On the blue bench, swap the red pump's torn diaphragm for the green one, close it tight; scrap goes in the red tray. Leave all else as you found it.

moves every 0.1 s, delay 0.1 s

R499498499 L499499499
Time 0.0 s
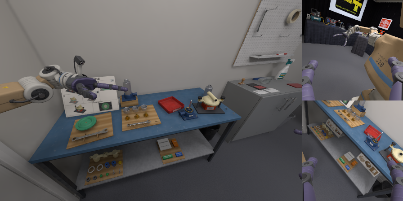C534 R622580292440550563551464578126t500426646i500574647e634533196 L470540318594507466471465411126t500575646i500426647e384536279 E497534

R499495499 L499496499
R499488499e501490501 L499488498e502491501
R499480498e501481500 L499480498e502482501
R499476498e501476501 L499476498e503477501
R499479499e501477501 L499479498e503479502
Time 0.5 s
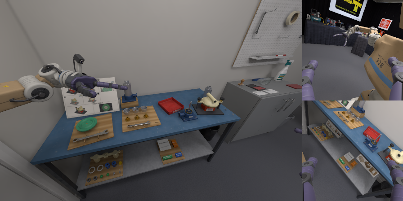C534 R622579293440550563551464578126t500426646i500574647e634534196 L470539318594507466471465411126t500575646i500426647e384536279 E497534

R499484500e502482502 L499484499e503484502
Le503493502
hold
hold
hold
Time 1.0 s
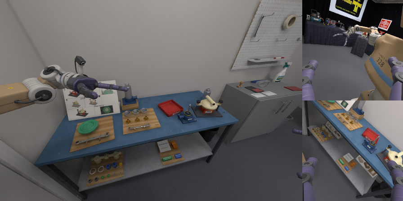C534 R622581293440550563551464578126t500426646i500574647e635532197 L470540319594507466471465411126t500575646i500426647e385535280 E497534

hold
hold
B503497499
B508493497
B513489495
B517485494
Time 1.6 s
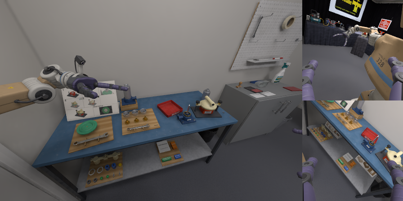C534 R622580294440550563551464578126t500426646i500574647e635532197 L470540319594507466471465411126t500575646i500426647e385535280 E497534

B522480492
B526476491
B530473489
B535468487
B539465486
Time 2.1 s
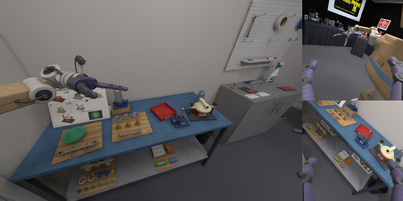C534 R622580294440550563551464578126t500426646i500574647e634532196 L470540319594507466471465411126t500575646i500426647e384536278 E497534

B541463486
B545459484
B547457483
B548456482
B550454482
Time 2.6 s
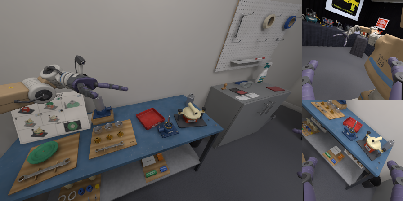C534 R622580293440550563551464578126t500426646i500574647e633532195 L470540319594507466471465411126t500575646i500426647e383535277 E497534

B553452481
B553452481
B553451480
B553451481
B552452481
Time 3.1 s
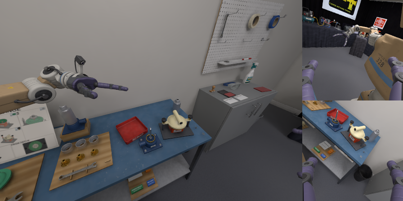C534 R622580293440550563551464578126t500426646i500574647e632532195 L470540319594507466471465411126t500575646i500426647e383535276 E497534

B552452481
B550455482
B549456483
B545459484
B543460484
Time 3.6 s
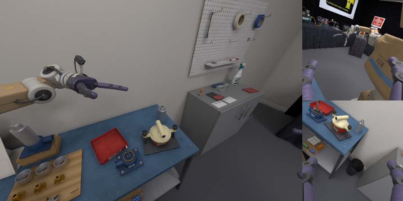C534 R621580293440550563551464578126t500426646i500574647e632532195 L470540319594507466471465411126t500575646i500426647e383535276 E497534

B539464485
B537467487
B532471489
B529474489
B524478491
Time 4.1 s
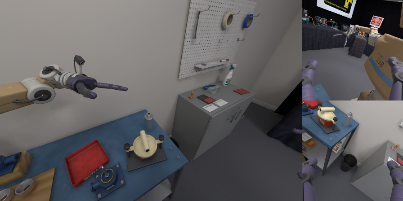C534 R621580293440550563551464578126t500426646i500574647e633532195 L470540319594507466471465411126t500575646i500426647e383535277 E497534

L499499498 B519483493
B514487495
B509492497
hold
hold
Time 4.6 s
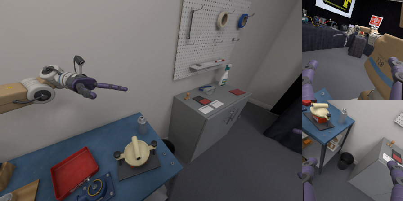C534 R621580293440550563551464578126t500426646i500574647e634532196 L470540318594507466471465411126t500575646i500426647e384535279 E497534

hold
hold
hold
E503505
E513526
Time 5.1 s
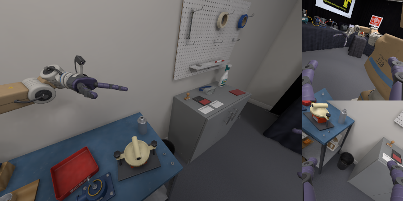C534 R622580293440550563551464578126t500426646i500574647e635532197 L470540319594507466471465411126t500575646i500426647e385535280 E497534

E527553
E537573
E537571
E526549
hold
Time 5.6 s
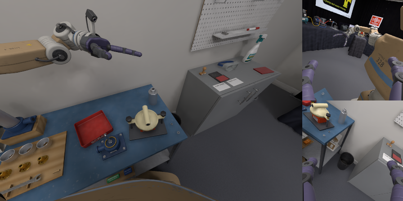C551 R631574277450550571563464569126t500426646i500574647e628525180 L485533326588507452457465417126t500575646i500426647e395529300 E506551

hold
hold
hold
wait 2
L497508499501500505500t500499500i500501500
L496517499502500511500t500491503i500513504
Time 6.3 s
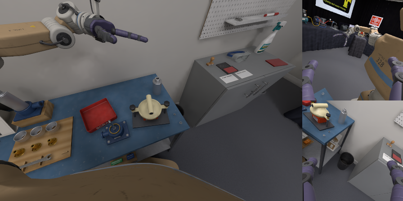C553 R631573275452550572564464568126t500426646i500574647e627525178 L487532326587507451456465418126t500575646i500426647e396528303 E507553

L495521498503499514500t500496500i500505500
L495521499503499515500t500493502i500512503
L495522499503499515500t500479503i500532503
L495522499503499515500t500499499i500500498
L495522499504498515500t500504497i500492496
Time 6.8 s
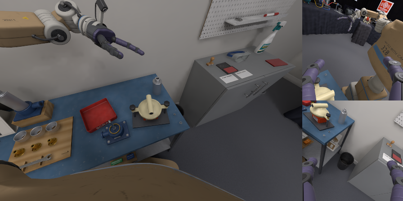C553 R631573275452550572564464568126t500426646i500574647e627525178 L485543327583528452465459416101t500562649i500444651e398518301 E507553

L495521499504498515500t500506497i500489496
L496521499504498515500t500498499i500498498
L496522499504498515500t500489501i500513501
L495522499504497515500t500474500i500535499
L495522499504497515500t500496499i500503499
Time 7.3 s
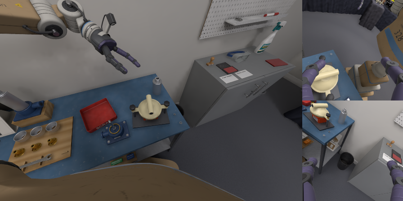C553 R631573275452550572564464568126t500426646i500574647e627525178 L483556327574551457479457412100t500560647i500443647e403506299 E507553

L495522499504497515500
L496521499504497514500t500509499
L496522499504497515500i500494499
L496522498504496515500t500497500i500503500
L496521498505496514500t500498500i500502500
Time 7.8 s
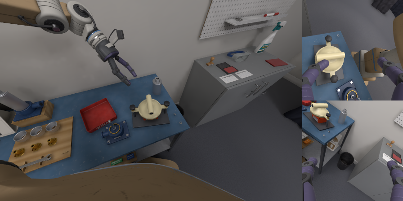C553 R631573275452550572564464568126t500426646i500574647e627525178 L481569327561571465495459409091t500555646i500447647e409499298 E507553

L496522498505496514500t500489500i500516500
L496522499505496514500t500496500i500505500
L496522499505496514500i500505500
L496522499506496514500t500501500
L496522498506496514500t500493500i500504500
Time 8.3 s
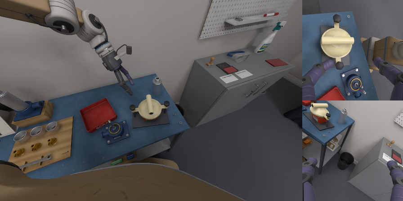C553 R631573275452550572564464568126t500426646i500574647e627525178 L479581327543587475511467406075t500548646i500456647e417495297 E507553

L496522499506495513500t500491499i500516498e518501504
L496523498506495513500t500480497i500533493e517505506
L496522499506496513500t500496500i500501500e518507507
L496522498506496513500t500490499i500506499e520508507
L497523499506495513500t500503501i500488503e521510508
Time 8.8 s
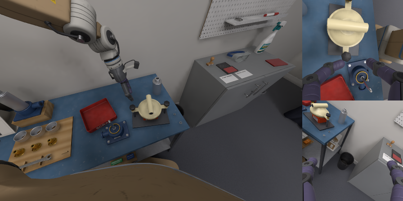C553 R631573275452550572564464568126t500426646i500574647e627525178 L477595327521597488525483405043t500534645i500474645e427496300 E507553

L497523498507495513500t500499501i500495502e522512508
L497521499507495512500e521513508
L497519498506496510500i500499500e519513507
L498512499504498506500e513509504
Le507505502
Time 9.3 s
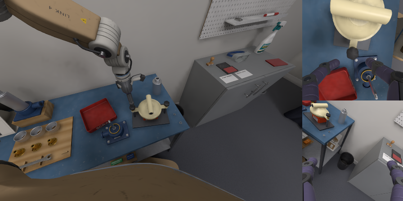C553 R631573275452550572564464568126t500426646i500574647e627525178 L475607327501600499535499406047t500532646i500468647e436502304 E507553

hold
hold
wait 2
L498498498
hold
hold
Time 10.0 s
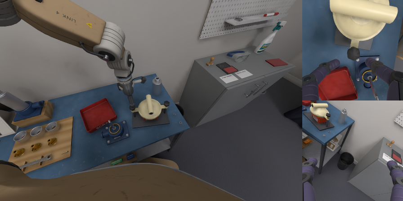C553 R631573275452550572564464568126t500426646i500574647e627525178 L475607327500600500535500406047t500532646i500468646e436502304 E507553

hold
hold
R498500502
R496503506499499501500
R493506512498498502500
R490509517497497502500e514509518
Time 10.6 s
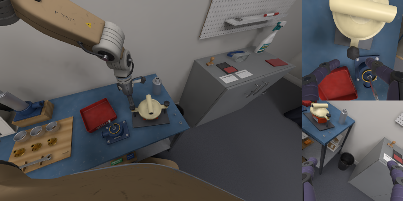C553 R630575278450550571563466569126t500426646i500574647e629526180 L475607327500600500535500406047t500532646i500468646e436502304 E507553

R487512523497496502500e517512523
R483514528496495502500e520514528
R479516532495494501500e521514535
R473518535494493501500e520514542
R468519537494493500500e516514547
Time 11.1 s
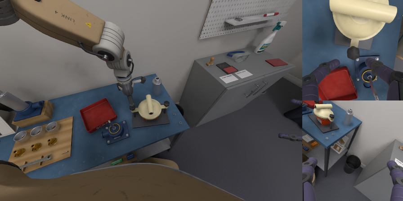C553 R622582291442553562558473577126t500426646i500574647e637531192 L475607327500600500535500406047t500532646i500468646e436502304 E507553

R463519539493492499500
R458518539493490497500
R452518539493489495500
R448517537493489493500e499509566
R444515535494489492500e494504569
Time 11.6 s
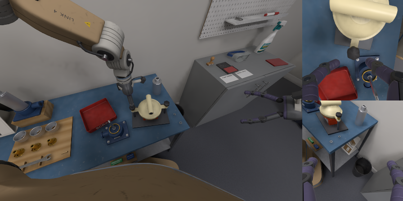C553 R598594313435563542540482590126t500426646i500574647e643539227 L475607327500600500535500406047t500532646i500468646e436502303 E507553

R442513532495488489500e487500572
R440512527496487487500e479499571
R439510524497487485500e470495568
R440507520499488484500e465492565
R443505516501488484500e461489559
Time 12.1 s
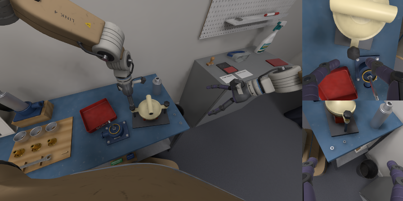C553 R571601326442578524517483597126t500426646i500574647e635538256 L475607327500600500535500406047t500532646i500468646e436502303 E507553

R445504512503488483500
R448502510504488482500
R451500507506488483500
R455499505507489484500
R459498503507490485500
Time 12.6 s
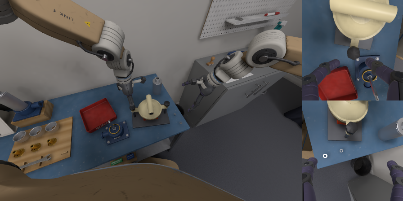C553 R543603332465592519487475596126t500426646i500574647e608530284 L475607326500600500535500406047t500532646i500468646e436501302 E507553

R463497501508491486500
R468496500508492487500
R473496499507493489500
R477496499507494491500
R482497499506495493500
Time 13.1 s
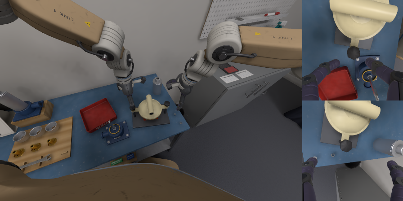C553 R529602333481595527469469590126t500426646i500574647e590525291 L475607326500600500535500406047t500532646i500468646e437501303 E507553

R487497498504496495500
R492497498503498497500
R496498499
hold
hold
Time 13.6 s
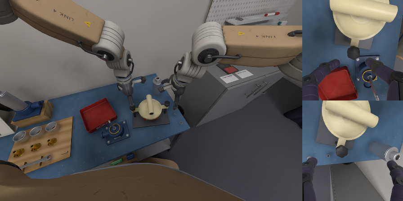C553 R524602333486594531463466586126t500426646i500574647e581523293 L475607326500600500535500406047t500532646i500468646e437501303 E507553

hold
hold
R500498498
R501497497
hold
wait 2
